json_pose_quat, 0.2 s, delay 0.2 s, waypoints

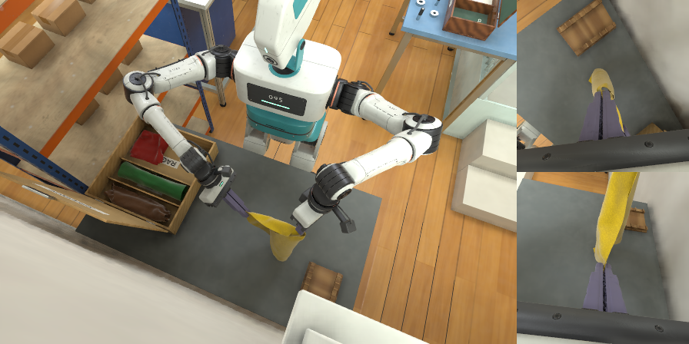R 505 23 1004, 17 64 -75, 99 -13 11, 2. L 528 210 1144, 19 -10 -98, 85 -48 22, 2. Base. Camera 752 183 1983, -37 -16 -91, -35 94 -2
{"right": {"position": [0.505, 0.023, 1.004], "rotation": [0.191, -0.689, -0.632, -0.299], "gripper": 0.002}, "left": {"position": [0.528, 0.210, 1.144], "rotation": [0.093, 0.859, 0.500, 0.059], "gripper": 0.002}, "base": [0.000, 0.000, 0.000]}

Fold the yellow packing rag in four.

{"right": {"position": [0.528, -0.001, 1.038], "rotation": [0.096, -0.711, -0.654, -0.239], "gripper": 0.000}, "left": {"position": [0.546, 0.221, 1.119], "rotation": [0.171, 0.831, 0.529, 0.015], "gripper": 0.000}}
